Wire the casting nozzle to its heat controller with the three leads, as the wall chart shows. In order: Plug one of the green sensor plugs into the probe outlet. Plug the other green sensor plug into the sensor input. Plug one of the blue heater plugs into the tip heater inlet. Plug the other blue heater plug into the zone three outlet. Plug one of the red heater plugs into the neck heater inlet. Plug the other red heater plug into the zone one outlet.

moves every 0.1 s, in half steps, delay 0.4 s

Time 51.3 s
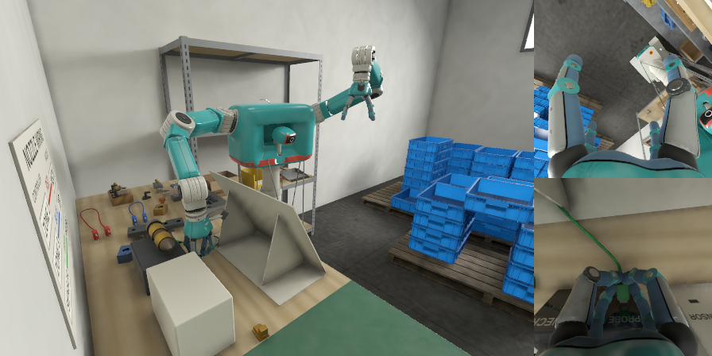C518 R447616421502600502481502402012t500492618i505500616m500518622r481500622e420525478 L585519504499600500411499454126t500573623i573500623m500427623r427500623e619490564

hold
R494496500
hold
R496496499499500502500
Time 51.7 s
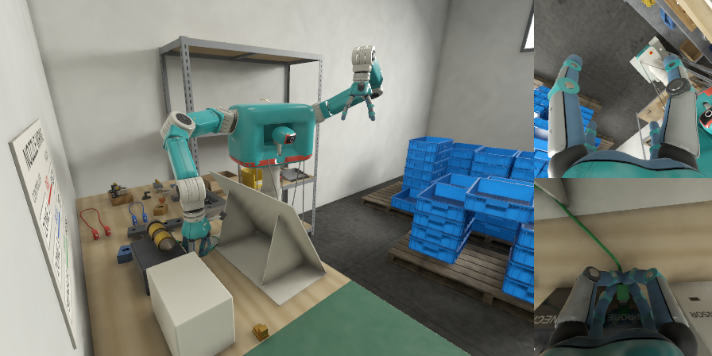C518 R446616420502600502481502402012t500492618i505500616m500518622r481500622e420526477 L586519504499600500411499454126t500573623i573500623m500427623r427500623e619491564

R496498499492500508500
R494498500488500516500
R494498500485500519500r519500490
R493498498485502519500t500505498i494500497m500480490r521500489
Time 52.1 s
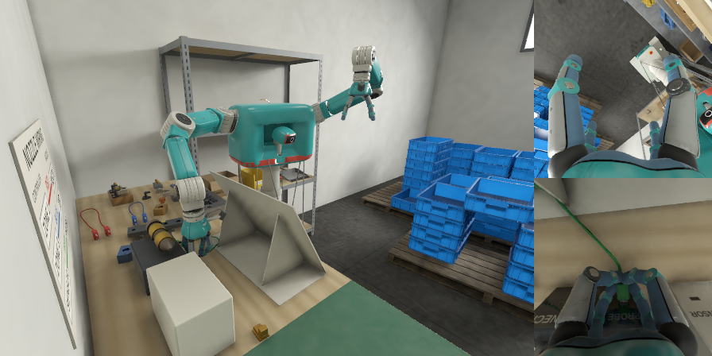C518 R446616420502600502481502402012t500492618i505500616m500518622r480500623e420526478 L586519504499600500411499454126t500573623i573500623m500427623r427500623e619490564

R491496496486502516500
R486496496489500513500
R481494491492500508500t500504498i494500497m500481490r521500490
R476494488t500503498i496500498m500483491r519500491
